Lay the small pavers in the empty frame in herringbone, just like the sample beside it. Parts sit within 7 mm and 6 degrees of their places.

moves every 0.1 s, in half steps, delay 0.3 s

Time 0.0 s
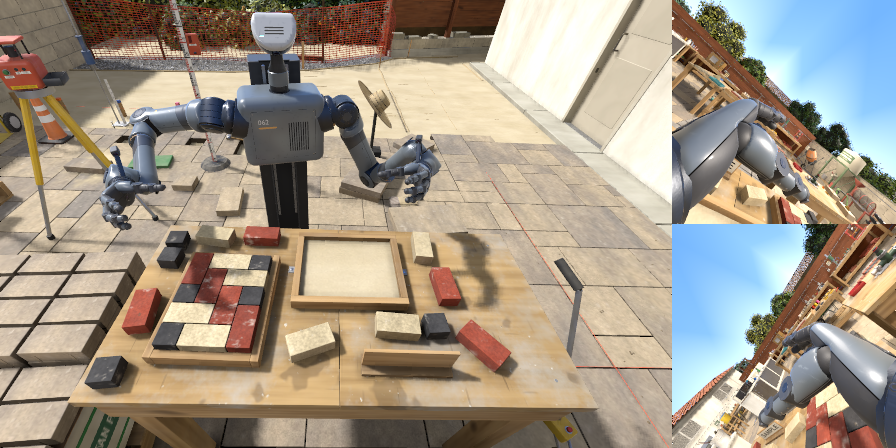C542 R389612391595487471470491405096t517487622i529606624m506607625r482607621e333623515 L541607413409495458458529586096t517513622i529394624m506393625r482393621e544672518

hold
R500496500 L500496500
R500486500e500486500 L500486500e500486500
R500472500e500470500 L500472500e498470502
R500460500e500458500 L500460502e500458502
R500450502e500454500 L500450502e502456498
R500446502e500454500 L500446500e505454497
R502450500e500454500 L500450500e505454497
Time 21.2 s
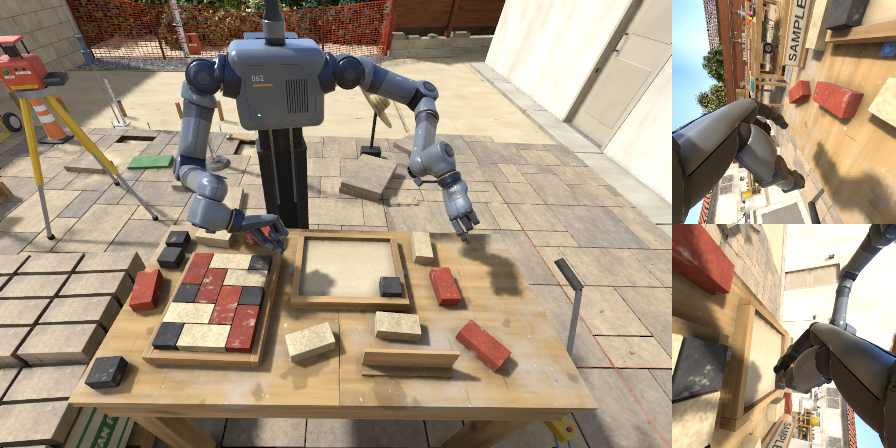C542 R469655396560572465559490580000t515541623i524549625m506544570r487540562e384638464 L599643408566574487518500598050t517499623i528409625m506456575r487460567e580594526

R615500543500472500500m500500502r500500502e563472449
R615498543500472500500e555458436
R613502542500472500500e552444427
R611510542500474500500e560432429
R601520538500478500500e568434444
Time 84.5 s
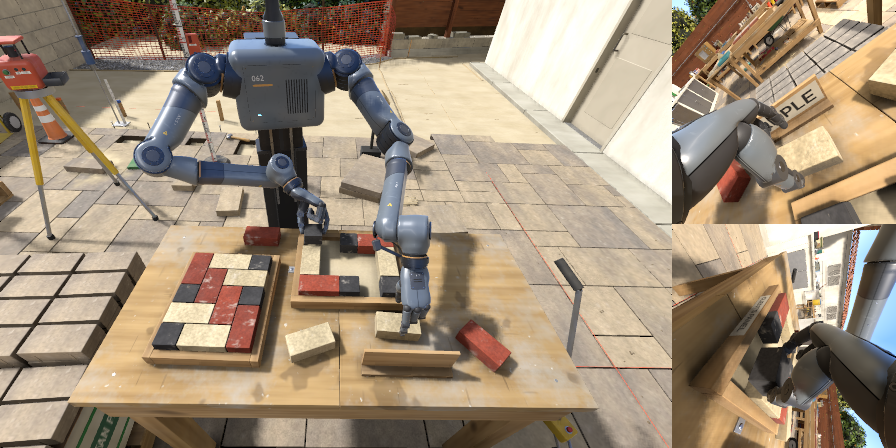C542 R487663423503574433599490494032t516513624i526578625m506545563r486543556e376612437 L547667352500600499493501600051t517499623i528408625m506456574r487460567e548605465

R500520502
R495520503
R492520501
R494512499
R498506500
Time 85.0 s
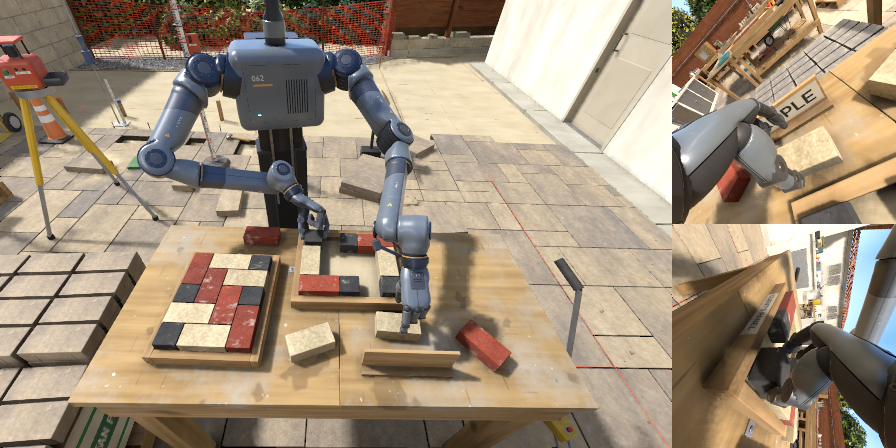C542 R487669422503574433599490494032t516513624i526578625m506545563r486543556e376615439 L547667352500600499493501600051t517499623i528408625m506456574r487460567e548605465

hold
R498500502
hold
hold
R500500500t505527495i498473493 L500508500t500496500i500503500
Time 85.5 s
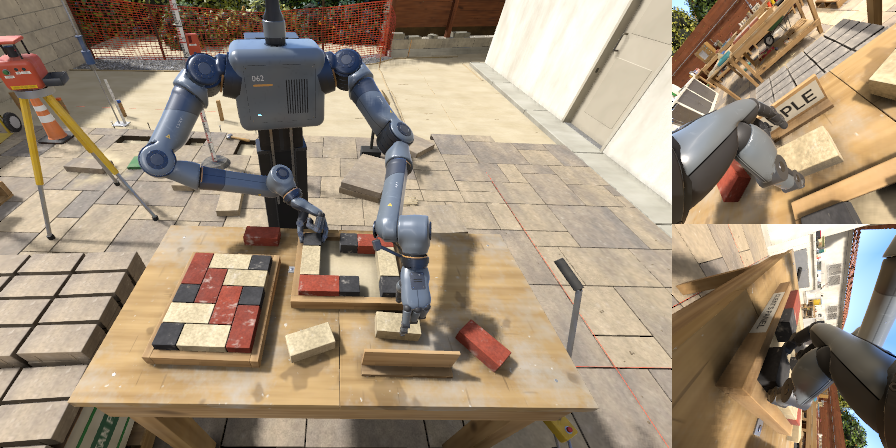C542 R486673422503574433599490494032t516513624i526578625m506545563r486543556e376616440 L548667352500600499493501600051t517499623i528408625m506456574r487460567e548605465

Rt501509499i499490499 L502518500500502500500t500494500i499505500
Rt500499500i500501500 L500528500t500494500i499505500
Ri500501500 L502532500502500500500t500495500i499505500
Rt500499500i500502500 L500530500t500495500i499505500
R498498502t500499500i500502500 L500524500t500496500i499505500
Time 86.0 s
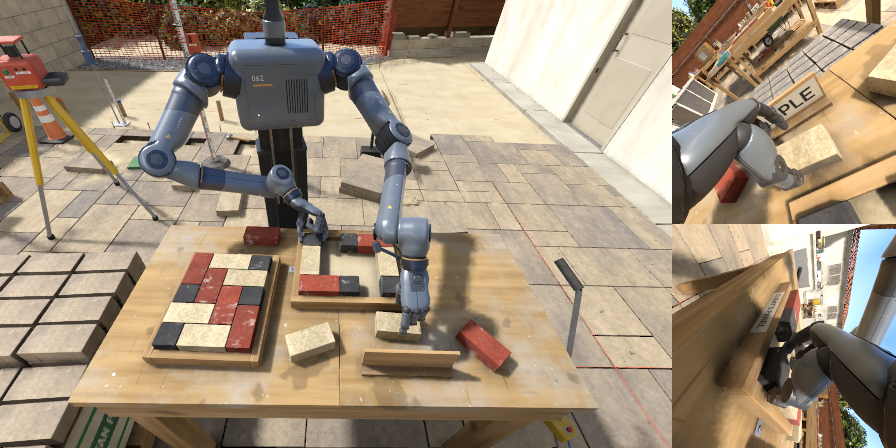C542 R486673422503574433599490494034t517512624i526579625m506545563r486543556e376616440 L548670352500600499494501600045t517495623i527412625m506456574r487460567e547605465

R498488502t500494500i500505500m500500502r500499502 L498516500t500497500i499505500
R500472500t500491500i501511500m500500506r500499505e500484488 L500508500t500497500i500505500
R499446496500506502500t500491500i501511500m500498507r500499505e503478482 Lt500497500i500499500
R495424493500512502500t500495500i500505500m500499507r500499505e503476480 Lt500490500i499511499m500500499r500500499
R485414481500518502500m500500506r500499505e499474482 Lt501477497i498525495m500500497r500500497
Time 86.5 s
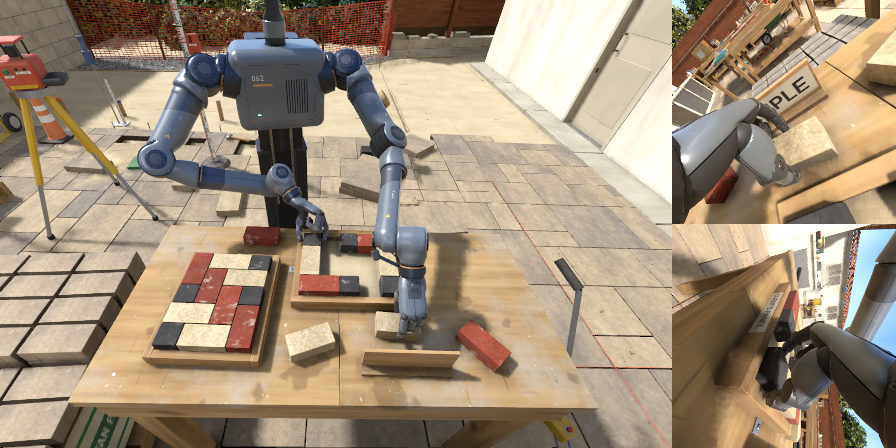C542 R486671422503574433599490494041t516507624i527584625m506544564r487542557e375616440 L548676352500600500494500600036t517489623i527419625m506456574r487460567e543607463

R471412467499524504500t501501500r500499505e495470483 Lt503466492i497535490
R457424451499528504500e486468488 Lm500500497r500500497
R447442439501530504500m500500501e477468492 Lt504465491i497536489m500500497r500500497
R440460430502530502500e472468498 Lm500500497r500500497
R437472425500532502500 Lm500500497r500500497
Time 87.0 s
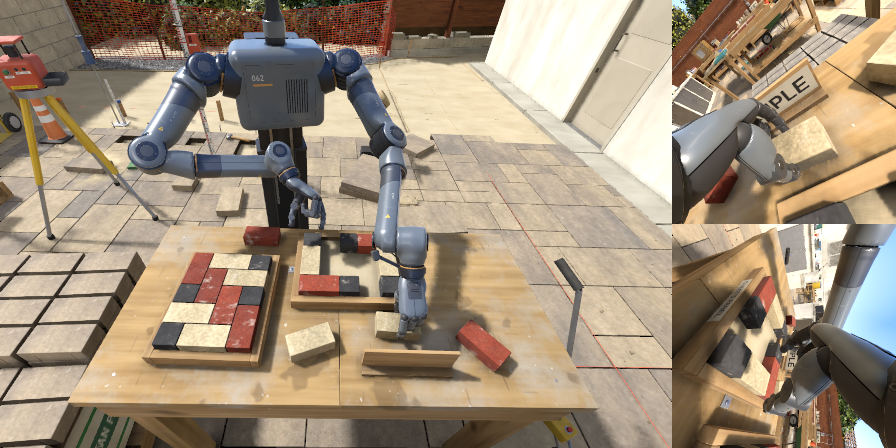C542 R481650417491574434597492479051t517501624i528592625m506544574r487541566e375609436 L548677352500600500493500600032t516486623i527421625m506456572r487460564e543607463

R435484423499532504500 L500490500
R434494421501532504500 L500478500500502500500m500500497r500499497
R433498423501532504500 L498454502498508500500
R431498424501532504500e484478501 L491432509498518500500e546478517
R431498424502530502500e486476500 L477416531500532500500t508466491m500499497r500499499
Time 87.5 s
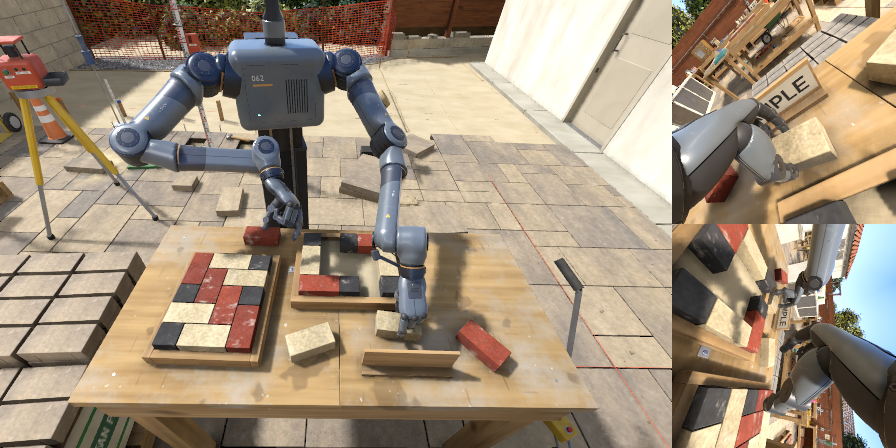C542 R464642397471575440588496452050t517501624i528592625m506544575r487541567e367601435 L548676352500600501494499600031t514486623i527421625m506456567r487460560e544607463

R433498425500528502500e488480500 L462414551500544502500
R438498431500524502500 L448430571500552502500
R445498439500520502500 L438452583500558500500
R457502453502514502500 L431470588500560500500
R469504467500510500500 L429482590502562502500
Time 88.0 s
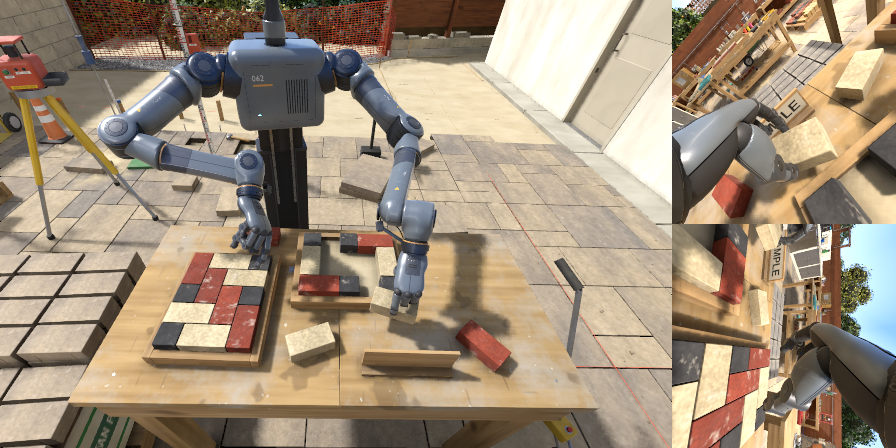C542 R445642377453574452571499429050t517501624i528592625m506544575r487541567e363595436 L542659360500600500520500598032t515486623i527421625m506455563r487458557e556602471

R481504481500506500500 L431492590502564502500
R491502493 L431494590502564502500
R498500500 L431496590502562502500
L429496590502560502500
L432500586502556500500
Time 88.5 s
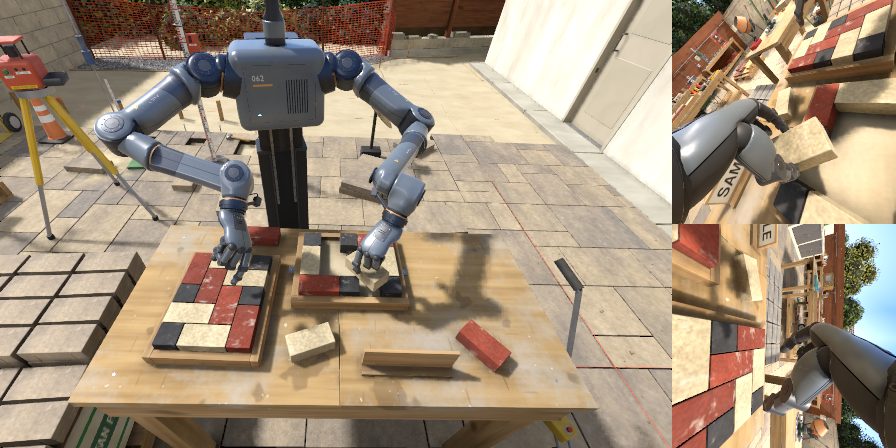C542 R436643367448575458563500422050t517501624i528592625m506544575r487541567e361594436 L525654383500600499570501572032t515486623i526421625m506455563r487458557e568601484

L436502581502550500500e506498511
L447508568502540502500t508465491r500499499e505500509
L457514556502530502500
L469516540502522502500
L479512527502514500500
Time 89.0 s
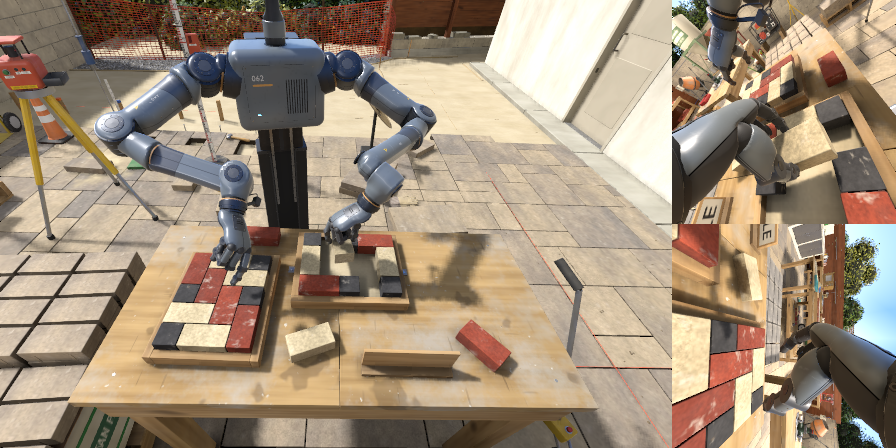C542 R436643367448574458563500422050t517501624i528592625m506544575r487541567e361594436 L507654406500600500596501529032t515486623i526421625m506455563r487458557e571601489

L490506515502508500500
L495502507
hold
hold
hold
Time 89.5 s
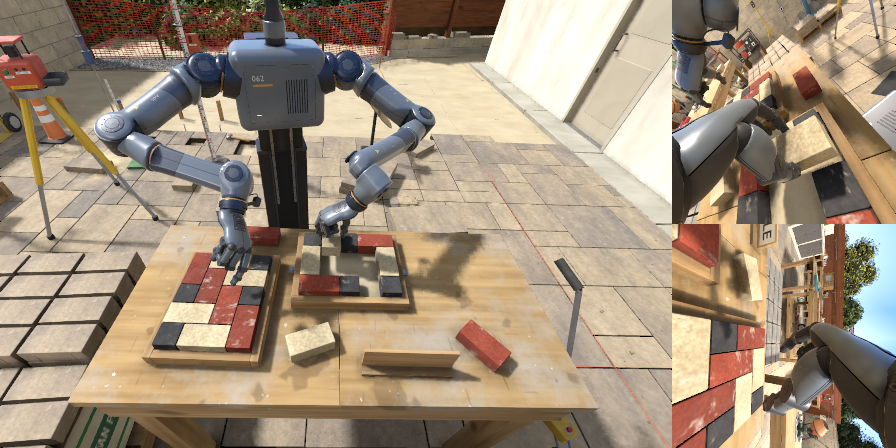C542 R436643367448574458563500422050t517501624i528592625m506544575r487541567e361594436 L501658414499600501599501514032t517486624i526421625m506455563r486457556e570603490

hold
hold
hold
hold
L500502500
